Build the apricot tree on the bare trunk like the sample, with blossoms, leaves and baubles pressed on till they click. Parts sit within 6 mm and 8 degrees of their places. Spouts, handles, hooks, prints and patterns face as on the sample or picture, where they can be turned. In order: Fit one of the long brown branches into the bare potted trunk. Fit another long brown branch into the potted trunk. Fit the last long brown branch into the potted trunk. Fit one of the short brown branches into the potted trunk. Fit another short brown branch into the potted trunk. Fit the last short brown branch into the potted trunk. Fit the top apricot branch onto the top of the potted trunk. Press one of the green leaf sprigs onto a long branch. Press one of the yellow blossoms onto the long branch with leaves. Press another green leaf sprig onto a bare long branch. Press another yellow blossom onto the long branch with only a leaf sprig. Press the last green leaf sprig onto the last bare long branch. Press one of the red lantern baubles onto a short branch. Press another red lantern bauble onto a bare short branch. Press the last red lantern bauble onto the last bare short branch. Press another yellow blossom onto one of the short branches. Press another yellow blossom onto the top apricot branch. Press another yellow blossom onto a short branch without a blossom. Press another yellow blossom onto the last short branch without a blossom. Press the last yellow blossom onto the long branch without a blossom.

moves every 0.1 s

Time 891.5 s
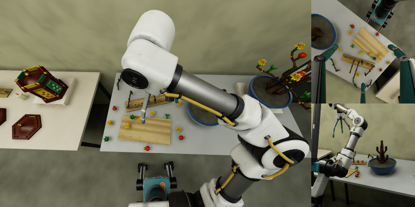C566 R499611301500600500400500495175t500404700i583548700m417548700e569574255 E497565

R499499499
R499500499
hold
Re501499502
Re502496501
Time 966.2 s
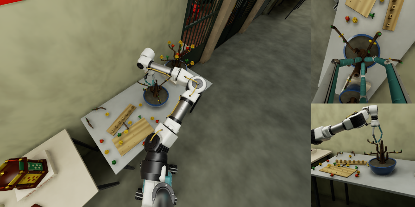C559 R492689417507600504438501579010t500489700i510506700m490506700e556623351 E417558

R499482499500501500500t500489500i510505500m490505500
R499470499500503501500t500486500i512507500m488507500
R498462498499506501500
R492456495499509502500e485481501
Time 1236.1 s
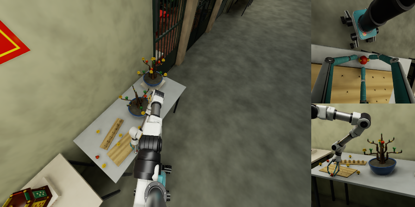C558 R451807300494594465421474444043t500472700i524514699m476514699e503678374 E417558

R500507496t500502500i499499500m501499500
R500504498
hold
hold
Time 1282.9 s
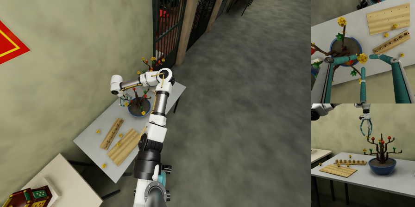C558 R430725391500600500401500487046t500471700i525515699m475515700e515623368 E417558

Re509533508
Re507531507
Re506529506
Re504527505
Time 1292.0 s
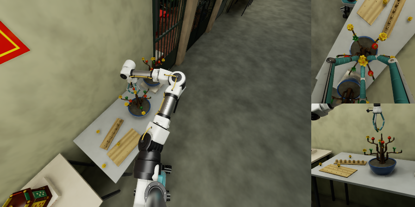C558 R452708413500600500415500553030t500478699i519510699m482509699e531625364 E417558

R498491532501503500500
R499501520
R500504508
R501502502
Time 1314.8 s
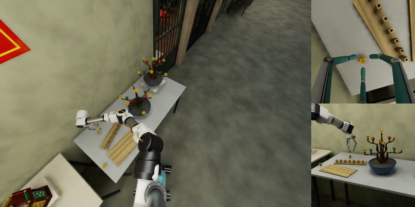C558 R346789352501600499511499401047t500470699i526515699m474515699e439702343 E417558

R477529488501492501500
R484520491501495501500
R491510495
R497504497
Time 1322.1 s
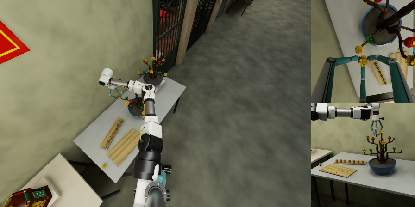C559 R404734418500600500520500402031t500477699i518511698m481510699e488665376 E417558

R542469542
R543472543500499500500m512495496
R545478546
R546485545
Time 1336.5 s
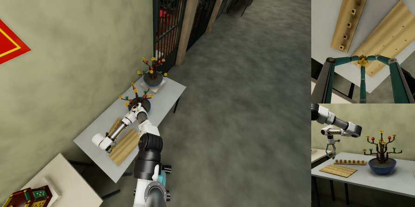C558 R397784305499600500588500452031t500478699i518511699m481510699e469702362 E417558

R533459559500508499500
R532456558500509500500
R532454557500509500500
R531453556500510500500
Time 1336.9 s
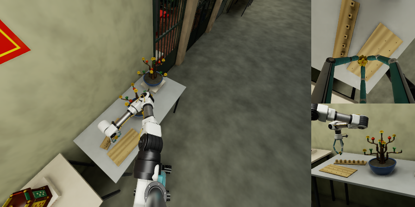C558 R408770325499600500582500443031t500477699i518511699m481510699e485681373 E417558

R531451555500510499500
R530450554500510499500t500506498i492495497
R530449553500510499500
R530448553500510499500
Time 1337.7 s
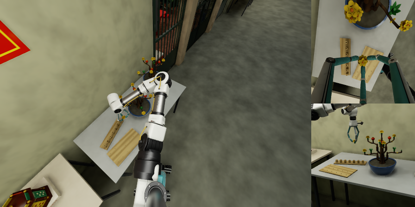C558 R427736362499600499567500426031t500477698i519511698m481511699e514631372 E417558

R529447552500510499500e534467480
R529448553500510499500e531476482
R531450554500510499500e526479483
R531453556501510500500e522483485
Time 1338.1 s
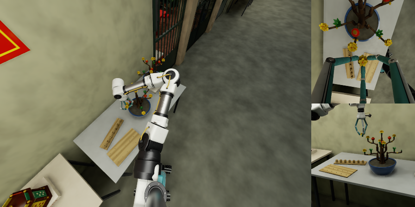C558 R437719380500600499558500419031t500477698i519511698m481511699e525621365 E417558

R533458558501510500500
R534463561501510499500
R535471564500510499500
R536479566500510499500
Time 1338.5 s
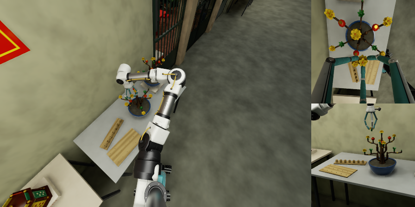C558 R448706401500600499548500412031t500477698i519511698m481511699e530617361 E417558

R536491567500509500500
R537502567501509500500
R536516565501508500500
R534528562501509499500t500508499i489494497m512493496
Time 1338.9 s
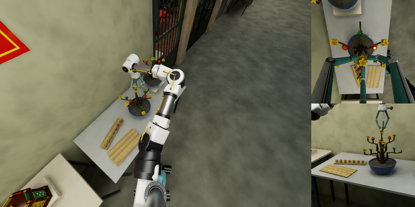C558 R458705421499600499539499408031t500477698i519511698m481511699e529620363 E417558

R531540557501508499500t500509498i487493496m514492495
R529548552501508499500t500511497i486492495m515491494
R527555547501507500500
R525557543501507500500
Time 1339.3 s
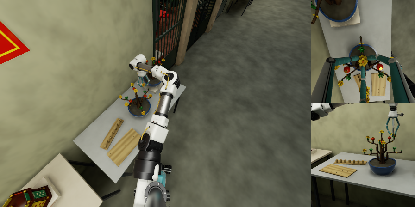C559 R470721443499600498530498404030t500478698i519510698m482510698e523629368 E417558

R521555537502506500500i485493495
R517549530502505499500
R512538521
R509527514501502499500
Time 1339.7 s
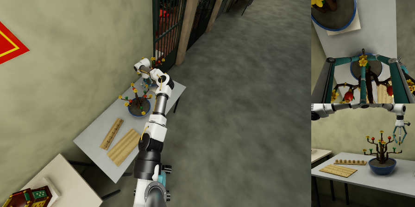C559 R476739454500600499524499403030t500478698i518510698m482510698e515640372 E417558

R505514507t500505499i491496498m509494497
R503505502501501500500
hold
R501498497i490495497
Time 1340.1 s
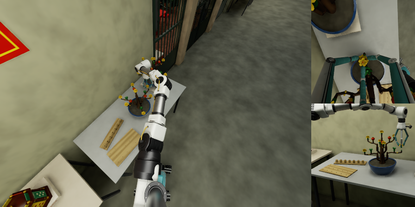C559 R477743456500600499523499403031t500477699i519511699m482510698e513643373 E417558

hold
hold
R503501498
R506504499t500508498i490493496
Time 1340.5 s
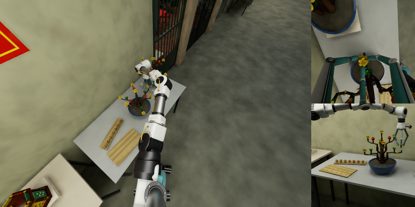C559 R478743456500600499522500403033t500476699i519512699m481510698e513643373 E417558

R508507499501500500500
R507508499t500509498i489492496m511494497
R504506499
R502504498t500510497i488492496
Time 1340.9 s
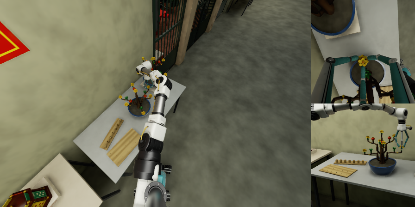C559 R480746457500600500522500403033t500476699i520512699m481511698e513643373 E417558

R501504498i488491496m512493496
R501505498
R501505498i487491496
R500505498t500511497i487490495
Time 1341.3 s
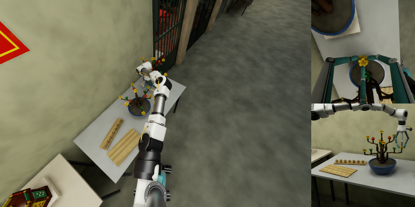C559 R480748457500600500523500403033t500476699i520512699m481511698e512644373 E417558

R500503498i486490495m513492495
hold
Ri486489495m514492495
Rt500512497i485489495
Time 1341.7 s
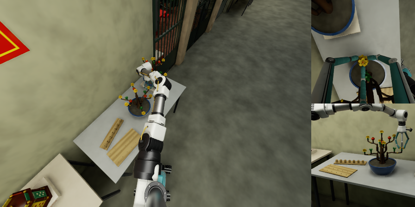C559 R480749457500600500522500403032t500476699i520511699m482511698e512644374 E417558

Rm514491496
hold
R501501498t500520494i475483490m523486491
R501504498t500528490i466478484m532480485
R501507499i465478483m533480484
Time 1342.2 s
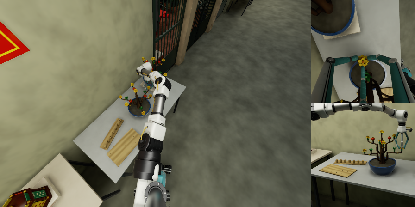C559 R480749457500600500522500403032t500477699i520511699m482510698e511645374 E417558

R501510499
R501511499i465477483
R501513499
R501515499
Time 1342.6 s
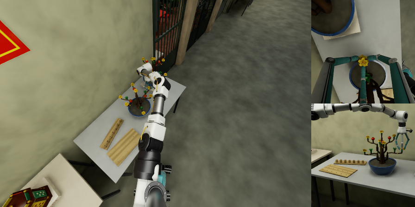C558 R480751459499600501522501402031t500477698i519511698m483510697e510646375 E417558

R501518500
R501519500t500528490i465480484m533481485
hold
hold
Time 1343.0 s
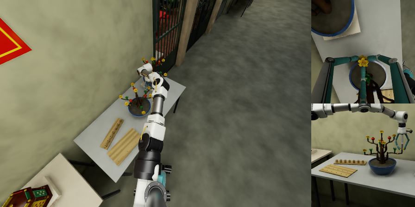C558 R481752461499600501522501402031t500477698i519511698m483510696e509648378 E417558

hold
hold
R498503496
R497491494t500521494i474484490m525485491
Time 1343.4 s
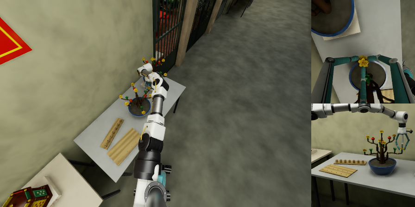C558 R481752462499600501522501402031t500478697i519512697m482511696e508649379 E417558

R497489495t500507498i491494498m509495498
Rt500499500i500501500m499500500
R500495496i501500500m499500500
Rt500498500i501500500
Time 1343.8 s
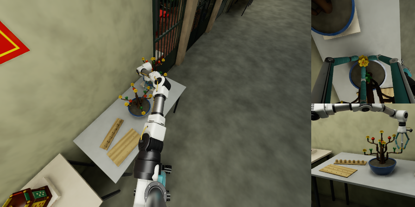C559 R480750457500600500523500403035t500476698i521514698m481512698e511645374 E417558

Rm500500499
hold
Ri500500499
hold
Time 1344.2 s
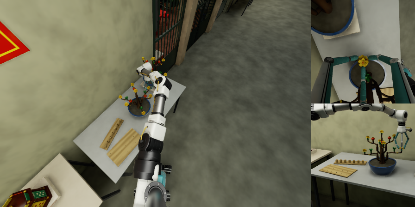C559 R480750457500600500522500403037t500475698i521514698m480512697e512644373 E417558

hold
hold
hold
R500498497
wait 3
Rt500501502i500498502m499500503
hold
Rt500502501i499498501m500499502
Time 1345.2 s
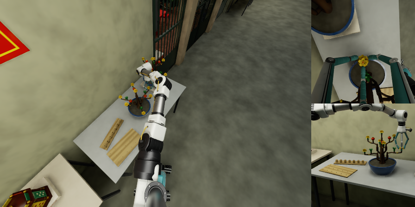C559 R480749457500600500522500403037t500475700i522513699m479512699e512644373 E417558

Rt500501500i499499500m500499500
Rt500507498i492495498m507495498
Rt500509497i489493496m511494496
Rt500507498i492495498m508496498
Rt500508498i490494497m509495497
Rt500509498i488492496m510494497
Rt500510497i487491495m511493496
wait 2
R500496497i488491496
R500494496
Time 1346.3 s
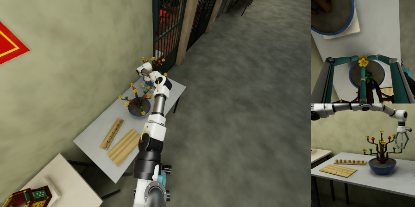C559 R480750456500600500522500403033t500477699i520512699m481510698e512644373 E417558

R500493496
R500493496
hold
hold
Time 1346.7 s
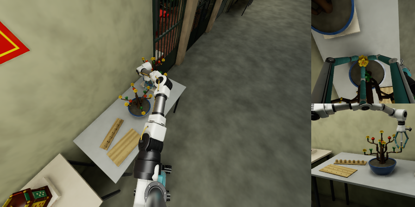C559 R480748456500600500522500403033t500477698i520512699m481510698e513643373 E417558

hold
R501502499
R502506500
R502505500
R501501499t500507498i491493497m509496497
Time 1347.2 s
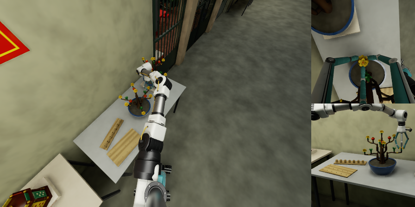C559 R480750456500600500522500403033t500477698i520512699m481510698e512644373 E417558

Rt500502499i497498499m503499499
Rt500499500i501500500m499500500
Rt500499500i501501500m499500500
Rt500498500i501501500m498501500
Rt500498500i502501500m498501500
Rt500498500i502501500m498501500
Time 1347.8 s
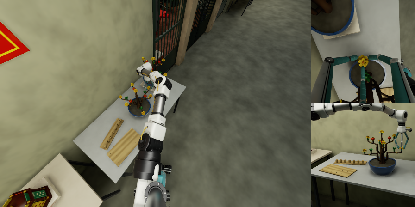C559 R480749456500600500522500403039t500473699i523514699m479512699e512644373 E417558

Ri502501500m497502500
Rt500498501m497502501
Ri502500501m497502501
hold
Ri501500500
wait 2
R500493497
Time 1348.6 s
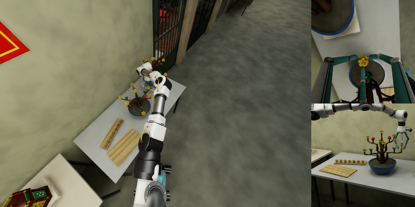C559 R480749456500600500522500403045t500471699i525514699m475514700e512644373 E417558

R501487497t500497500i502502500m498502500
R503477496t500491500i507505500m493505500
R506469494t500488500i510506500m490506500
R512461490
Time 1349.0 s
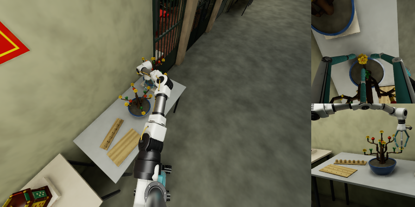C559 R480745456500600500522500403056t500465700i529517699m471517700e515641372 E417558

R516455486
R520451484m498501500
R521451483
R520456484e515479489
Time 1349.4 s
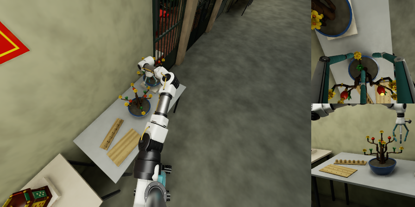C559 R486729452500600501522501403069t500459699i535520699m465521700e523631368 E417558

R518462486
R514470489
R510477491
R506486494
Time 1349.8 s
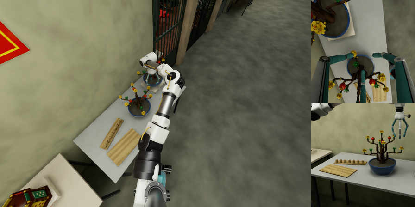C559 R492718448500600501522501403069t500459699i535520699m464521699e529623364 E417558

hold
R500497498
hold
hold
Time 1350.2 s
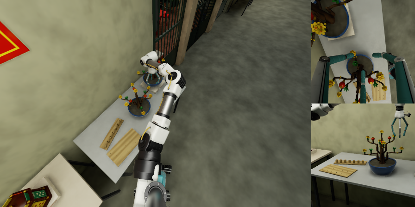C559 R492716448500600500522500403069t500459699i535520699m464521699e529623363 E417558

hold
hold
hold
hold
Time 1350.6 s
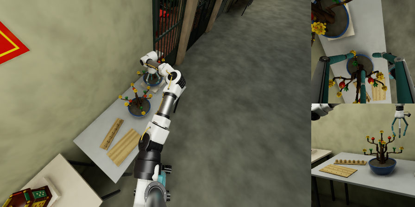C559 R492716448500600500522500403069t500459699i535520699m464521699e529623363 E417558

hold
hold
hold
hold
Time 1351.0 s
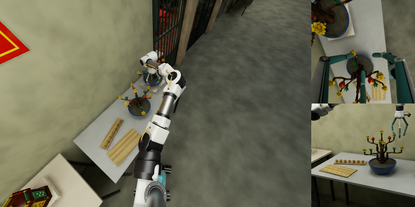C559 R492716448500600500522500403069t500459699i535520699m464521699e529623363 E417558

done
